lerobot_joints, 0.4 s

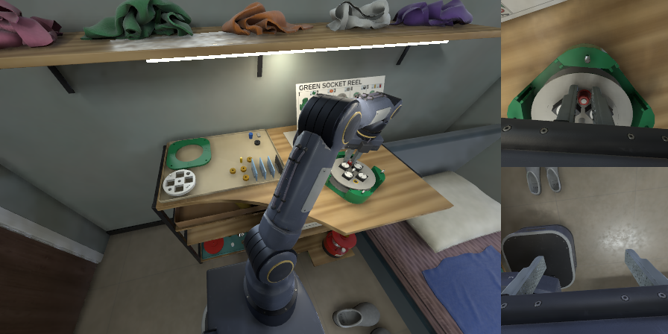R joints -12 -5 -24 109 -23 72 -5, 329 -348 842, 0 0 -100, 0 -100 0, 110. L joints 10 23 -19 70 -11 78 46, 469 463 842, 0 0 -100, 95 -32 0, 18. Torso joints 295. Base. Head 78 47. Camera -12 78 1309, 14 67 -73, 98 -20 0
{"right_j1.pos": -12.4, "right_j2.pos": -4.9, "right_j3.pos": -24.0, "right_j4.pos": 109.5, "right_j5.pos": -22.7, "right_j6.pos": 72.2, "right_j7.pos": -5.0, "right_grip.pos": 100, "left_j1.pos": 10.1, "left_j2.pos": 23.5, "left_j3.pos": -19.0, "left_j4.pos": 70.4, "left_j5.pos": -10.8, "left_j6.pos": 78.1, "left_j7.pos": 45.5, "left_grip.pos": 17, "t1.pos": 295.4, "forward.pos": 0.0, "left.pos": 0.0, "turn_left.pos": 0.0, "pan.pos": 78.5, "tilt.pos": 47.0}

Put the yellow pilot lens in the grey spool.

{"right_j1.pos": -12.4, "right_j2.pos": -5.0, "right_j3.pos": -24.0, "right_j4.pos": 109.5, "right_j5.pos": -22.7, "right_j6.pos": 72.2, "right_j7.pos": -5.0, "right_grip.pos": 100, "left_j1.pos": 9.6, "left_j2.pos": 21.8, "left_j3.pos": -19.1, "left_j4.pos": 69.1, "left_j5.pos": -11.2, "left_j6.pos": 81.0, "left_j7.pos": 45.2, "left_grip.pos": 21, "t1.pos": 295.5, "forward.pos": 0.1, "left.pos": 0.0, "turn_left.pos": 0.0, "pan.pos": 78.4, "tilt.pos": 47.0}
